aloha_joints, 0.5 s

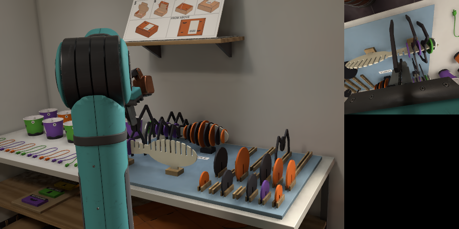R joints -40 -1 97 -10 72 40, 570 375 182, 26 0 -97, -3 100 0, 4. Camera -346 -433 475, 80 56 -22, 56 -83 -6
[-0.693, -0.020, 1.700, -0.174, 1.255, 0.702, 0.04]

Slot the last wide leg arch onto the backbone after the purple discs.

[-0.710, -0.013, 1.746, -0.176, 1.205, 0.728, 0.00]
